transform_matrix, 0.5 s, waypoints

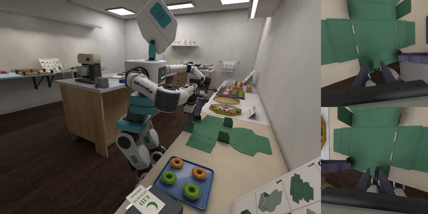R 372 -63 882, 10 38 -92, -24 -89 -40, 32. L 407 73 883, -11 -38 -92, -24 -89 40, 42. Base. Camera 374 -955 1290, -22 91 -34, 97 25 4
right matrix: 0.965 -0.242 0.098 0.372 -0.261 -0.886 0.383 -0.063 -0.006 -0.395 -0.918 0.882; gripper: 0.032
left matrix: 0.965 -0.239 -0.107 0.407 -0.262 -0.886 -0.382 0.073 -0.003 0.397 -0.918 0.883; gripper: 0.042
base: 0.000 0.000 0.000

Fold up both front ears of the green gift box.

right matrix: 0.966 -0.229 0.123 0.377 -0.260 -0.847 0.464 -0.042 -0.002 -0.480 -0.877 0.851
left matrix: 0.966 -0.231 -0.119 0.402 -0.260 -0.844 -0.469 0.052 0.008 0.484 -0.875 0.852; gripper: 0.032
